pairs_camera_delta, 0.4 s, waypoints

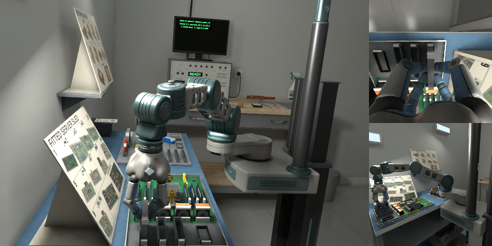R -98 219 840, -9 97 22, -78 -21 60, 19, tips 0 -18 156, 20 0 156, 0 20 156, -18 0 156. Base. Camera 486, 7 -97 -22

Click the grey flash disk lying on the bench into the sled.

position x=-1 y=+18 z=+4 rotation rx=-0.1 ry=+0.0 rz=+0.1 grip=-15 thumb thumb_x=+0 thumb_y=+23 thumb_z=-13 index index_x=-36 index_y=+0 index_z=-25 middle middle_x=+1 middle_y=-35 middle_z=-24 ring ring_x=+35 ring_y=+0 ring_z=-26 | base forward=+0 left=+0 turn_left=+0.0
